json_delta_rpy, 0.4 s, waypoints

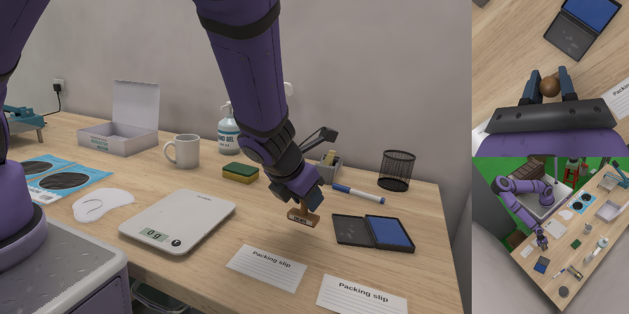R 616 -496 85, 56 -29 -77, -46 -89 0, 30. Camera 61 -623 372, 83 44 -35, 48 -88 3

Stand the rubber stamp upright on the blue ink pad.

{"arm": {"position": {"x": 30.0, "y": -56.7, "z": 30.7}, "rotation": {"roll": -0.2, "pitch": -0.4, "yaw": -26.7}, "grip": 0.00}}
